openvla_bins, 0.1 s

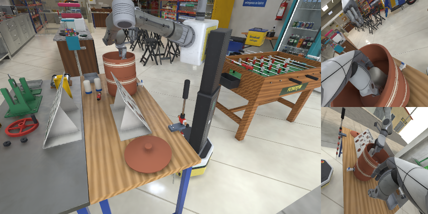R -239 -619 1473, -4 84 54, -30 51 -81, 36, tips 14 25 134, 25 77 136, 6 77 136, -11 43 71. L -280 -360 1255, -4 84 54, 11 54 -83, 37, tips 13 -14 134, 16 -88 136, 7 -47 80, -11 -43 71. Base. Camera 1481, 4 -84 -54

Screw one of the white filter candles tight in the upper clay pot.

128 128 128 128 128 128 89 128 128 128 128 128 128 128 128 128 128 128 128 128 128 128 128 128 128 91 128 128 128 128 128 128 128 128 128 128 128 128 128 128 128
